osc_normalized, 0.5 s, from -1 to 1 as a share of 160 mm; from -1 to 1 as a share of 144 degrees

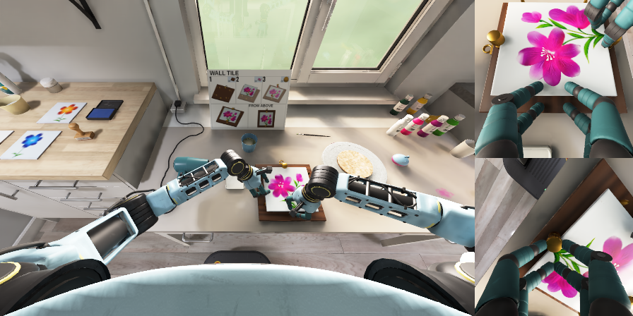R 311 -230 51, -1 0 -100, 75 66 -1, 18, tips 18 -17 131, 19 18 131, -19 6 127, -19 -6 127. L 404 -109 40, 0 -56 -83, -100 1 0, 30, tips 19 23 131, 19 -23 131, -19 -23 131, -19 23 131. Base. Head 0 55. Camera 123 -1 653, 57 0 -82, 0 -100 0

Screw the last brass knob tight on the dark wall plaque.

[-0.119, 0.003, 0.000, 0.001, -0.001, -0.411, 0.94, 0.000, 0.000, 0.000, 0.000, 0.000, 0.000, 0.000, 0.000, 0.000, 0.000, 0.000, 0.000, 0.000, 0.000, 0.000, 0.000, 0.000, 0.000, 0.47, 0.000, 0.000, 0.000, 0.000, 0.000, 0.000, 0.000, 0.000, 0.000, 0.000, 0.000, 0.000, 0.000, 0.000, 0.000, 0.000, 0.000]
